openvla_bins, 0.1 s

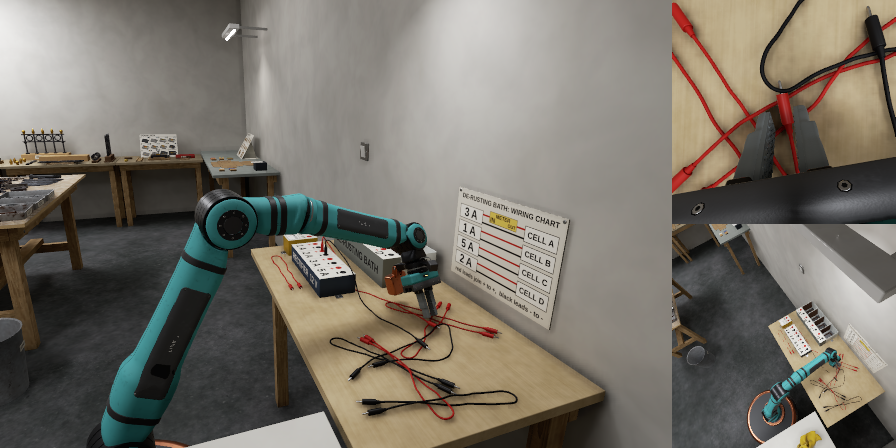R 273 257 1180, 25 96 -11, -82 15 -55, 19. Camera 619, 1 -96 -28

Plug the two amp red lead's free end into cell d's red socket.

130 133 127 128 128 128 43
